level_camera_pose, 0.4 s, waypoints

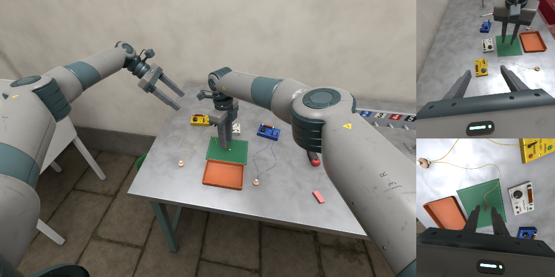R 73 572 556, 12 99 -8, 57 0 82, 33. L -120 476 704, 71 70 -7, -9 0 -100, 88. Camera 611, 0 71 71, 100 0 0
R518643389512599492557500582033 L470619426571570493491500400088

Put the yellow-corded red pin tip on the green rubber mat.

R521625384512599492557500582045
